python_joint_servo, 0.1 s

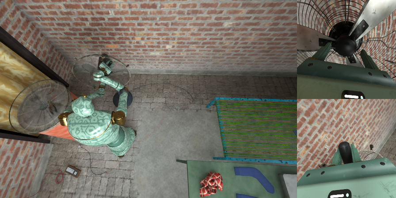R joints 77 4 -43 101 30 -142 -48, 593 -145 1354, 87 -48 -12, -46 -70 -55, 26. L joints 54 19 -76 93 -12 -86 -7, 620 63 1038, 100 5 -3, 5 -50 87, 92. Torso joints 372. Base. Camera -260 -539 2359, 40 3 -91, -1 -100 -4
right.servo_j([1.351, 0.071, -0.755, 1.761, 0.515, -2.479, -0.838])
right.gripper.move(0.026)
left.servo_j([0.950, 0.326, -1.326, 1.628, -0.203, -1.496, -0.114])
left.gripper.move(0.092)
torso.move(0.372)
base.move(0.000, 0.000, 0.000)

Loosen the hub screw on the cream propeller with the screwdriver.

right.servo_j([1.363, 0.056, -0.817, 1.712, 0.473, -2.455, -0.813])
right.gripper.move(0.000)
left.servo_j([1.048, 0.344, -1.454, 1.626, -0.112, -1.569, -0.401])
